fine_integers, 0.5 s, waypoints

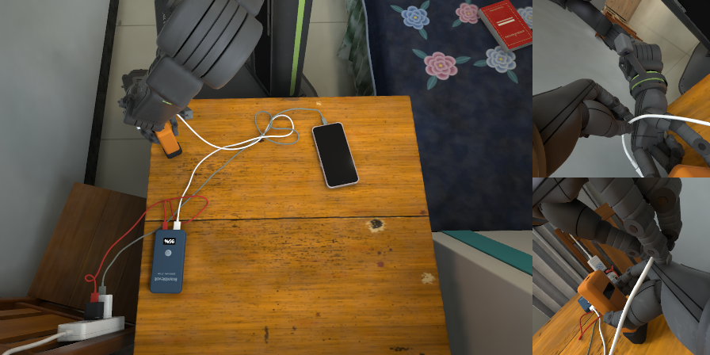R 356 255 730, 12 97 -20, 99 -12 3, 31, tips 13 15 105, 20 59 106, 6 58 106, -8 34 54, -18 33 49. L 348 176 778, 19 -26 -95, 38 91 -17, 0, tips 13 -32 106, 21 -43 106, 6 -43 107, -8 -34 56, -18 -33 50. Base. Camera 364 714 1551, -17 -29 -94, -85 53 0
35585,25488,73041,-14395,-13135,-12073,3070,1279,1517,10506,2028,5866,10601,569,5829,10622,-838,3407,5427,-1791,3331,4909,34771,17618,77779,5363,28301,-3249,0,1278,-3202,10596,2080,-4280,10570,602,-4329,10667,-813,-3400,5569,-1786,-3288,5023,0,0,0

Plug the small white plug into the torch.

35578,25488,73048,-14394,-13139,-12074,1575,1277,2107,10432,1961,5630,10520,555,5425,10515,-844,3406,5388,-1764,3335,4920,34764,17622,77778,5364,28303,-3249,0,1482,-5673,9684,1664,-3215,10157,404,-3356,10046,-813,-3400,5269,-1693,-3290,4767,-4,-1,2
